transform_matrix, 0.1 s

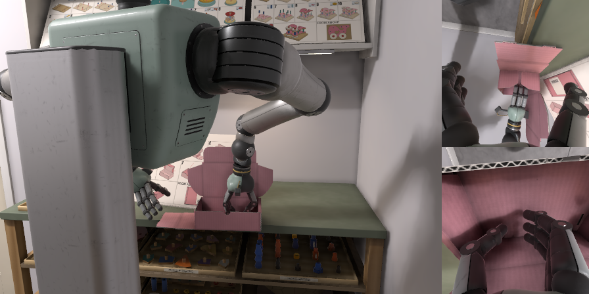R 540 37 30, 8 12 -99, -43 90 7, 25, tips 0 -22 145, 23 21 147, 0 21 147, -23 21 147. L 394 255 71, 29 -61 -74, 90 44 -1, 126, tips 0 90 136, 23 -89 137, 0 -89 137, -23 -89 137. Base. Camera -482 -509 508, 84 50 -21, 51 -86 -2
right matrix: -0.901 -0.426 0.079 0.540 -0.416 0.902 0.115 0.037 -0.120 0.071 -0.990 0.030; gripper: 0.025; thumb: 0.000 -0.022 0.145; index: 0.023 0.021 0.147; middle: 0.000 0.021 0.147; ring: -0.023 0.021 0.147
left matrix: -0.327 0.900 0.289 0.394 0.664 0.436 -0.608 0.255 -0.673 -0.007 -0.740 0.071; gripper: 0.126; thumb: 0.000 0.090 0.136; index: 0.023 -0.089 0.137; middle: 0.000 -0.089 0.137; ring: -0.023 -0.089 0.137
base: 0.000 0.000 0.000

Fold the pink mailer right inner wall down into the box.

right matrix: -0.916 -0.394 0.082 0.549 -0.384 0.916 0.112 0.021 -0.119 0.071 -0.990 0.029; gripper: 0.026; thumb: 0.000 -0.023 0.145
left matrix: -0.296 0.918 0.264 0.411 0.682 0.397 -0.614 0.244 -0.668 -0.002 -0.744 0.071; index: 0.023 -0.088 0.137; ring: -0.023 -0.090 0.137
base: -0.007 -0.005 0.036
